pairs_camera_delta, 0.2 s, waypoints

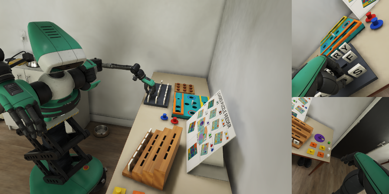R -353 80 607, -7 87 49, 86 30 -42, 96, tips 15 -12 123, 21 106 124, 4 106 125, -13 107 122, -28 104 102. L 30 -24 1490, 3 83 55, -98 -8 17, 3, tips 14 -37 124, 24 -54 126, 7 -56 125, -10 -40 63, -21 -39 57. Base. Camera 755, 7 -87 -48

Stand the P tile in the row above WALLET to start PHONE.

R: position x=+0 y=+0 z=+0 | L: position x=+0 y=+0 z=+0 grip=-3 thumb thumb_x=+2 thumb_y=-15 thumb_z=-5 index index_x=-3 index_y=+9 index_z=-3 middle middle_x=-1 middle_y=+6 middle_z=-3 ring ring_x=+0 ring_y=+0 ring_z=-2 little little_x=+1 little_y=-1 little_z=-1 | base forward=+0 left=+0 turn_left=+0.0
